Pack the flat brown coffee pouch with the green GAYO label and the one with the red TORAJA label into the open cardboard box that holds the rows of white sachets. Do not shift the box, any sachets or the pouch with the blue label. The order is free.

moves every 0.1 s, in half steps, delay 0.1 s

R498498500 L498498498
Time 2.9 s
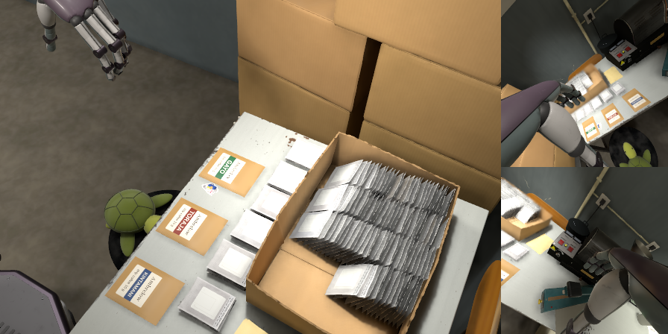C553 R407647305500600500587500451114t515476637i521609641m504609641r487610636l472611618e298605284 L429637412500600500413500549114t515524637i521391641m504391640r487390636l472389618e320609422

hold
Li501500500r500512501l500503502
L498498500i502500500m501500500r501549491l498528508
Li502500500m502500500r502570464l501567494
Lr503557438l505574459
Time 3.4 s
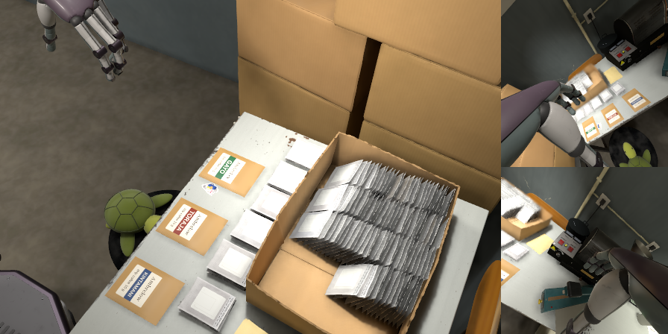C553 R407647305500600500587500451114t515476637i521609641m504609641r487610636l472611618e298605284 L429637412500600500413500549114t515525637i523391641m505391641r488428631l471410625e320609422

Li501500500r502526453l506541441
Ll504510458
Lr501500492l502499484
Lt500499500r500499494l501499494
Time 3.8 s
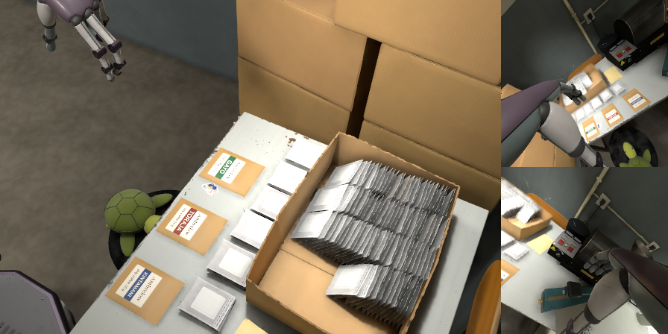C553 R407647305500600500587500451114t515476637i521609641m504609641r487610636l472611618e298605284 L429637412500600500413500549114t515525637i524391641m506391641r491469576l477469567e320609422

L500502498498496502500
L506510498496490508500t500497501i500501500m500501500
L518526498488478518500t500498501i500503500m500503500
L532544498480464530500t500496502i500501500m500501500
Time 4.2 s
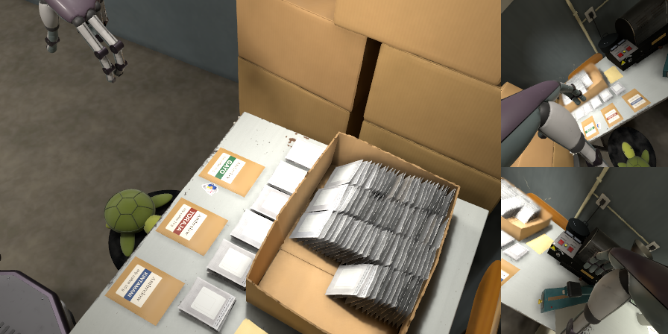C553 R407647305500600500587500451114t515476637i521609641m504609641r487610636l472611618e298605284 L429638412499600499412499548114t515524637i524391641m506391640r491468570l478468563e321609422

R498500498 L546562498472448540500t500495502i500501500m500501500
L558578496466434548500t500489503i500503501m500504500r500500498l500500498
L564588500464424554500t500498500i500505500m500505500r501500500l500500499
L566592502466416556500t500500499m500505500
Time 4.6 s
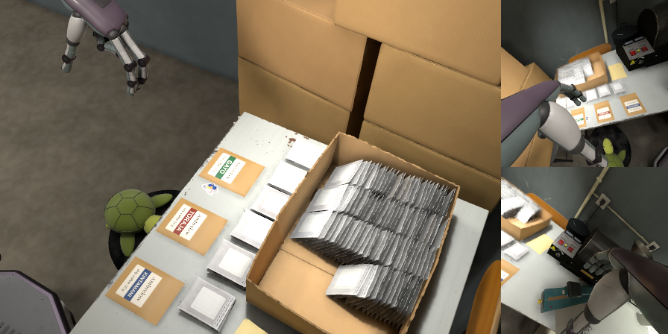C553 R407647305500600500587500451114t515476637i521609641m504609641r487610636l472611618e298605284 L434645411482597485405487528107t515516640i524394641m506394640r491468570l478468562e331607419

L566592504470412556500t500501499i500503499m500505500r500500501l500500501
L566592508474408554500t500497500i500504500m500505500
L564592510478406554500t500496500i500505500m500505500
L562590514484404552500t500496500i500505500m500505500
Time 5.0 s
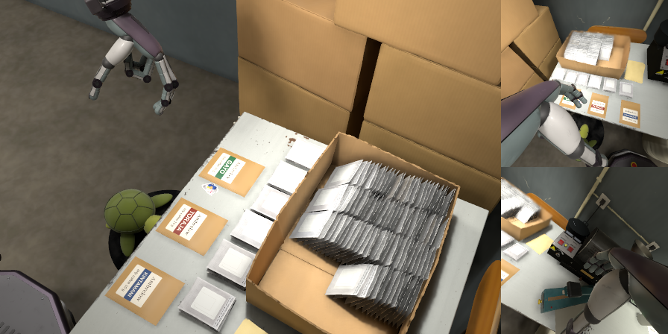C553 R407647305500600500587500451114t515476637i521609641m504609641r487610636l472611618e298605284 L445661410468583454411457484097t515513640i524400641m506402640r491468570l478468563e347607416

L558592518488402550500t500496500i500505500m501505500
L556590524492400548500t500496500i500505500m501505500
L552592528496400546500t500497500i500505500m500505500
L550592532502400544500t500497500i500505500m500505500
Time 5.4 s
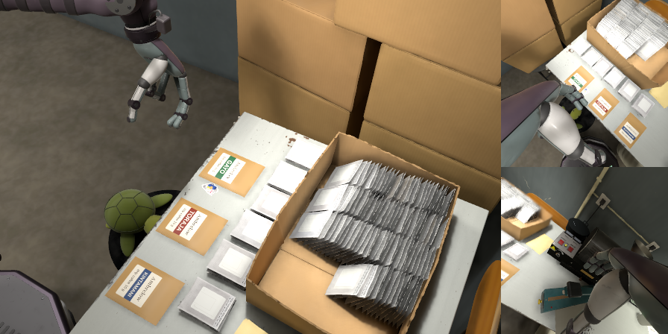C553 R407647305500600500587500451114t515476637i521609641m504609641r487610636l472611618e298605284 L455674412476571433444434450085t516508640i524407641m507408640r491468570l478468563e361611414

L546594536506400540500t500497500i500505500m500505500
L542596542510398538500t500496500i500505500m500505500
L538596548514398536500t499496500i500505500m500504500
L536596550518396534500t499496500i500504500m500503500
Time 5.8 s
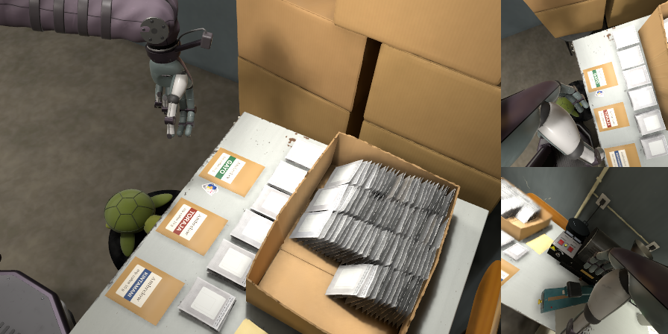C553 R407647305500600500587500451114t515476637i521609641m504609641r487610636l472611618e298605284 L464689417498569428492428431075t515504640i524414641m506415640r491468570l478468563e372615413

L532598554524396530500t500496500m500502500
L528598556528396526500t500496500i500502500m500503500r500500499l500500499
L524598558534398522500t501489500i500506499m500507499r500500497l500499497
L522596558536400518500t500497500i500502500m500502500r500500499l500500499
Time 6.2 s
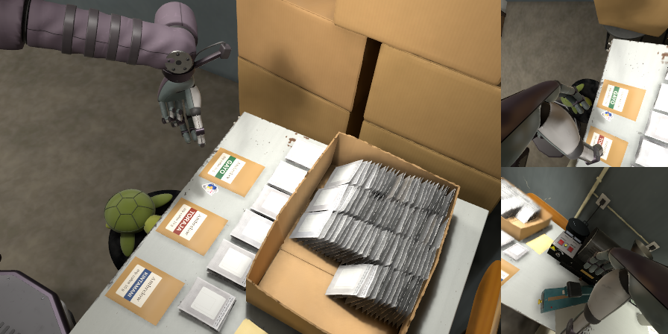C553 R407647305500600500587500451114t515476637i521609641m504609641r487610636l472611618e298605284 L470705426522579442542439433066t515499640i524418641m506418640r491468570l478468562e381620410

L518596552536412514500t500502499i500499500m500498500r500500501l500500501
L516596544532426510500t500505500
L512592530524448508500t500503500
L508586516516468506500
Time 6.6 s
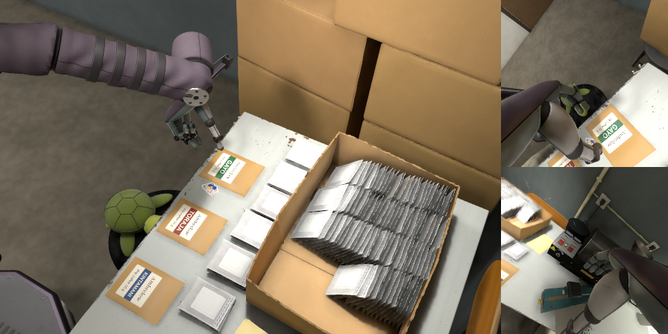C553 R407647305500600500587500451114t515476637i521609641m504609641r487610636l472611618e298605284 L474720435535589471573454450065t515498640i524418640m506418640r491468570l478468562e391627405

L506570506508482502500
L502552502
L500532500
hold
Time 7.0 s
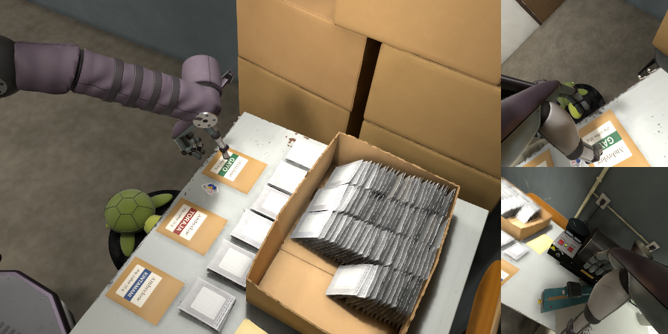C553 R407647305500600500587500451114t515476637i521609641m504609641r487610636l472611618e298605284 L476731437537591479579458456066t515498640i524418640m506418640r491468570l478468562e397632402

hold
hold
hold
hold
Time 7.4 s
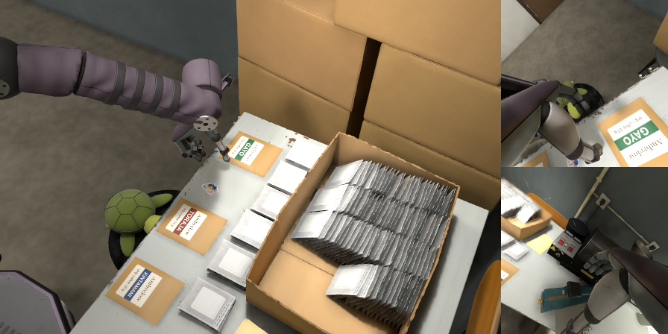C553 R407647305500600500587500451114t515476637i521609641m504609641r487610636l472611618e298605284 L476733437537591479579458456066t515499640i524418640m506418640r491468570l478468562e398633402

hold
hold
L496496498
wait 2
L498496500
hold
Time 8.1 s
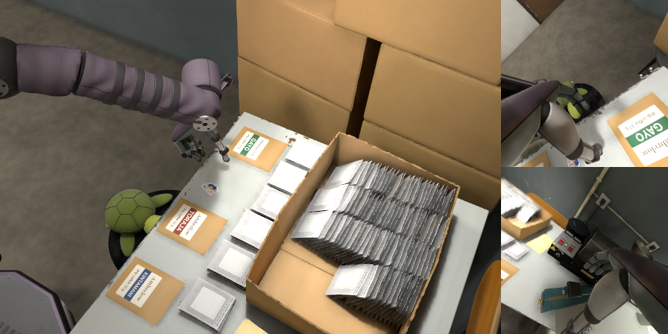C553 R407647305500600500587500451114t515476637i521609641m504609641r487610636l472611618e298605284 L475733437537591479579458456066t515499640i524418640m506418640r491468570l478468562e398633402

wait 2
L506498508t500501500i500499500m500499500
L514496520t500503500i500497500m500497500
L526498536
L536498550500502500500t500503500i500497500m500497500
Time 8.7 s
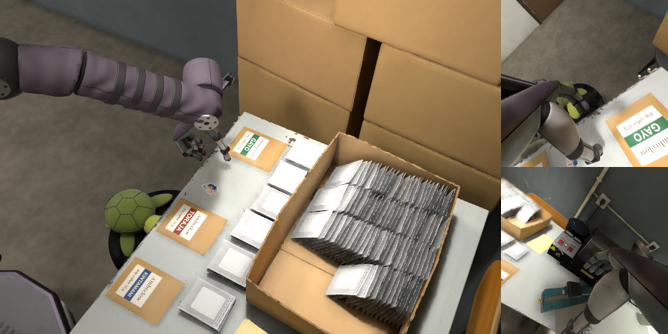C553 R407647305500600500587500451114t515476637i521609641m504609641r487610636l472611618e298605284 L476733438537591479579458456068t515500640i524417640m506417640r491468570l478468562e399634402

L542498560
L546498562t500502500i500498500m500498500
L540498554
L532496544
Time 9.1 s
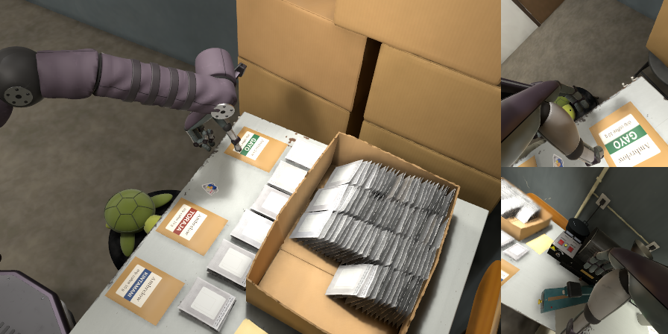C553 R407647305500600500587500451114t515476637i521609641m504609641r487610636l472611618e298605284 L483733446536591479579458455074t515503640i524414640m507414640r491468570l478468562e404642405

L520496528
hold
hold
L498498502
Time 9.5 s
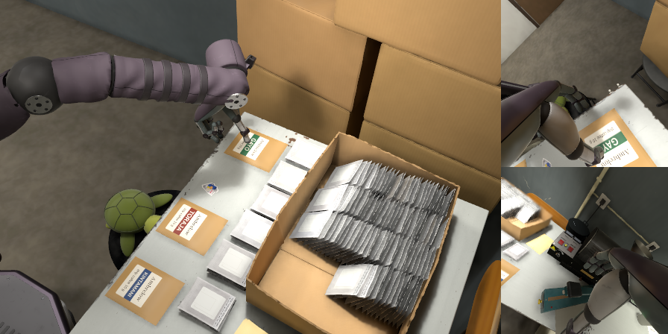C553 R407647305500600500587500451114t515476637i521609641m504609641r487610636l472611618e298605284 L487733452536591479579458455075t515503640i524413640m507413640r491468570l478468562e407649408

hold
hold
hold
Li500499500m500499500
L498502500
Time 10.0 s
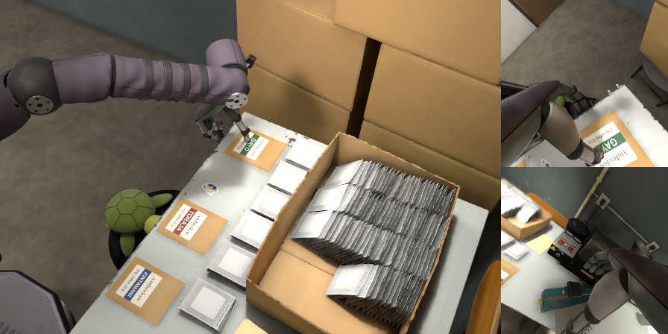C553 R407647305500600500587500451114t515476637i521609641m504609641r487610636l472611618e298605284 L487733452536591479579458455075t515503640i524413640m507413640r491468570l478468562e407649408

L498506502
L498510502
L498512500
L498514500
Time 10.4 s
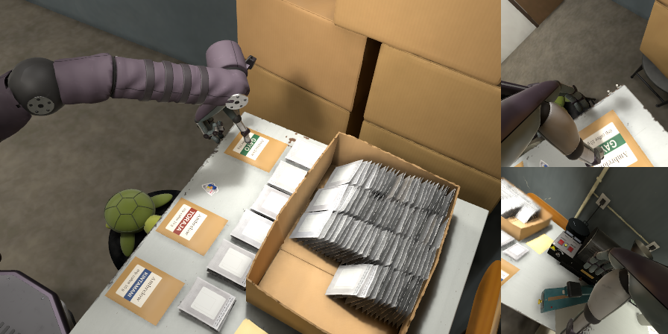C553 R407647305500600500587500451114t515476637i521609641m504609641r487610636l472611618e298605284 L487734452536591479579458455076t515504640i524412640m507412640r491468570l478468562e407649408

L498514498
L496514500
L496514500
L496514500
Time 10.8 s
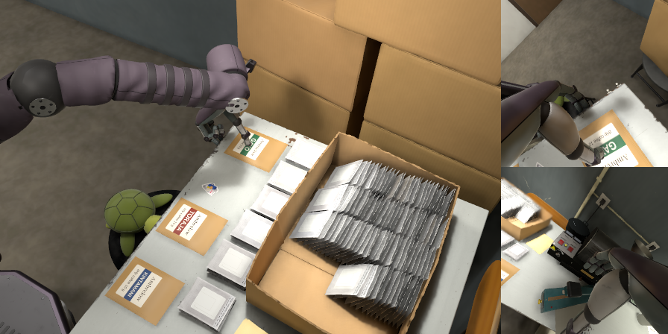C553 R407647305500600500587500451114t515476637i521609641m504609641r487610636l472611618e298605284 L487737452537591479579458455076t515504640i524412640m507412640r491468570l478468562e408650408

L498514500
L498514498
L498514498
L498496498
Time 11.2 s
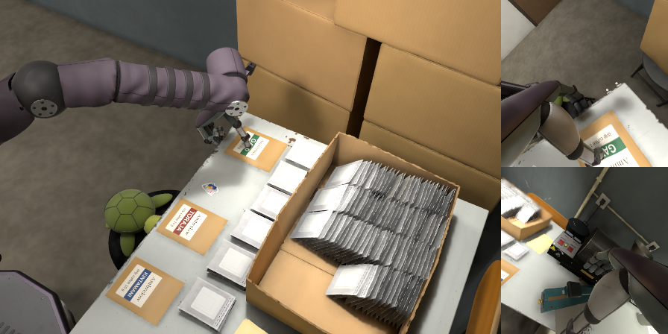C553 R407647305500600500587500451114t515476637i521609641m504609641r487610636l472611618e298605284 L487738452537591479579458455077t515504640i524412640m507412640r491468570l478468562e408651408

L498496498
hold
hold
hold
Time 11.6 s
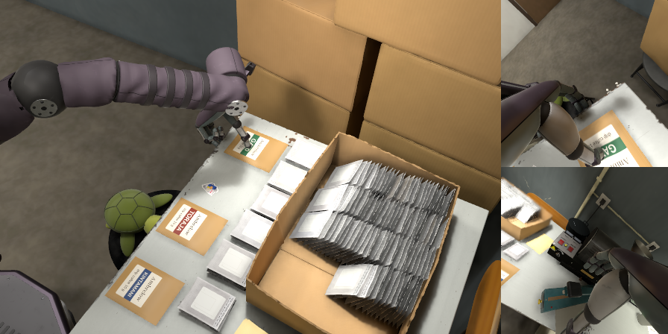C553 R407647305500600500587500451114t515476637i521609641m504609641r487610636l472611618e298605284 L487738452537591479579458455077t515504640i524412640m507412640r491468570l478468562e408651408

hold
L484498506502500500500
L470500514t500499500i500501500
L450500526t500494500i500503500m500502500r500500499
L436500534t500497500i500502500r500500501
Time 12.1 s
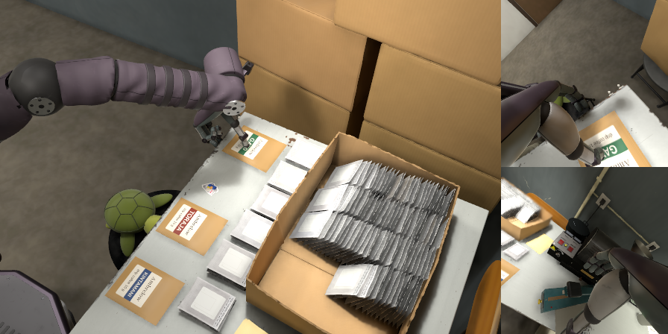C553 R407647305500600500587500451114t515476637i521609641m504609641r487610636l472611618e298605284 L485738453537591479579458455077t515504640i524413640m507412640r491468570l478468562e408650408

L430500536t500492501i500504500m500504500r500500499
L432500536t500499500i500501500m500500501r500500501
L450500524t500492501i500504500m500503500r500500499l500500499
L468500514t500498500i500499500m500499500r500500501l500500501
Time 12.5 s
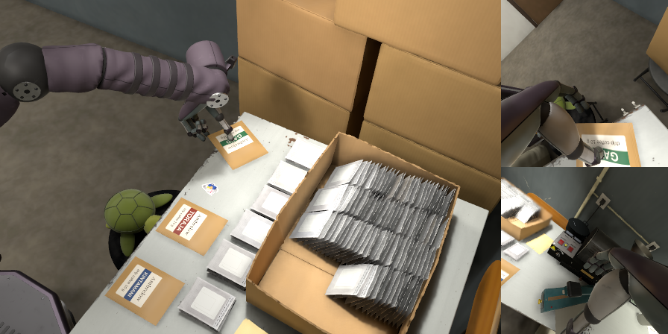C553 R407647305500600500587500451114t515476637i521609641m504609641r487610636l472611618e298605284 L477738458537590479578457455072t515503640i524416640m507415640r491468570l478468562e403643410

Lt500497500i500498500
Lm500499500
hold
Lt500497500
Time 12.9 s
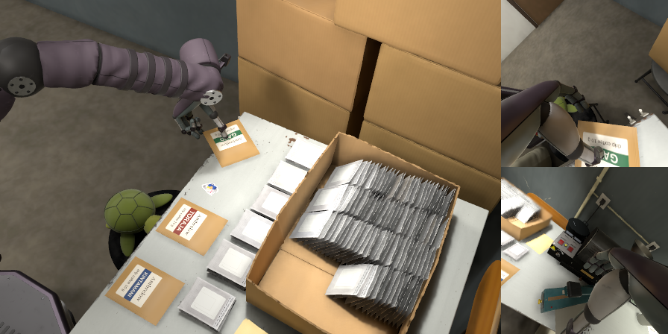C553 R407647305500600500587500451114t515476637i521609641m504609641r487610636l472611618e298605284 L473738460537590479579457455073t515503640i524415640m507415640r491468570l478468563e401641411

L498500500500502500500t500499500i500504500m500504500
L506498502494516492500t500495500i500502500m500502500r500500499l500500499
L512494504488534482500t500499500i500504500m500504500
L522492506478552474500i500512500m500512500
L526488508472562468500t500502500m500512500
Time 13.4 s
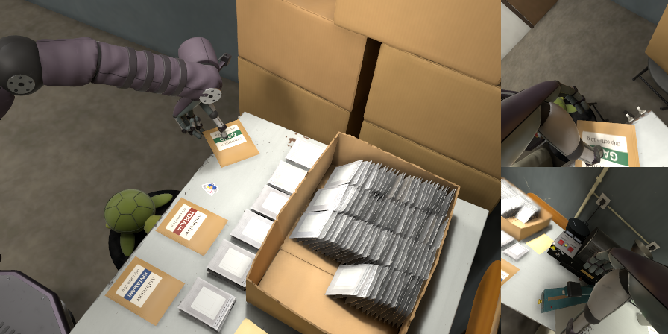C553 R407647305500600500587500451114t515476637i521609641m504609641r487610636l472611618e298605284 L473738460538590477576456453069t515501640i524417640m506417640r491468570l478468563e401640412

L530486510468564468500i500512500m500512500r500500501
L530486510468562470500i500512500m500512500
L526486508472554476500i500512500m500512500
L522488506476544482500t500498500i500501500m500500499
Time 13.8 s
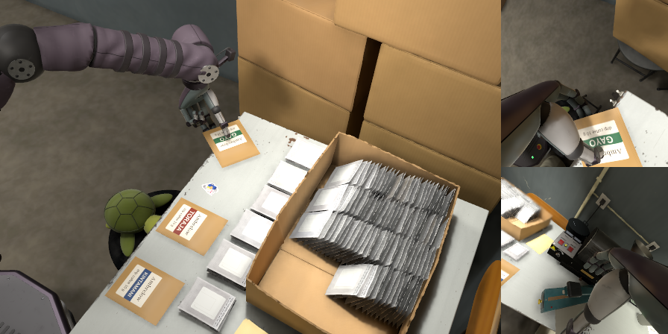C553 R407647305500600500587500451114t515476637i521609641m504609641r487610636l472611618e298605284 L478737460539577449548436440053t515502640i524434641m506434641r491468570l478468562e398642421

L514490504484530488500t500491500i500499499m500500499r500500498l500500499
Lt500496500i500505500m500505500r500500499l500500501
Lt500494500i500504501m500504501
L498496500498502498500t500494500i500504501m500504501r500500501
